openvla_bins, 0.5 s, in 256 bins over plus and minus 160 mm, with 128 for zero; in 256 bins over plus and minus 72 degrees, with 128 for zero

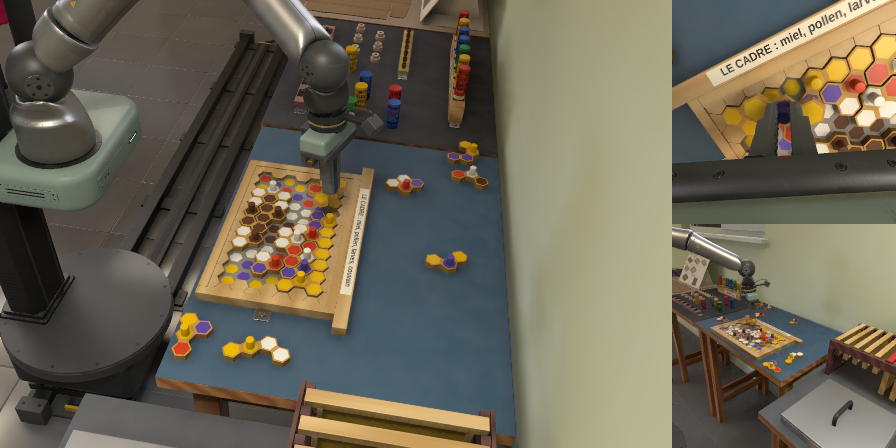R -9 -70 1137, 4 78 63, -48 57 -67, 11. Base. Camera 779, 6 -74 -67

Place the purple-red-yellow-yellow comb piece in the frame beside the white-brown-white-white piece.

58 96 164 125 163 160 0 128 128 128
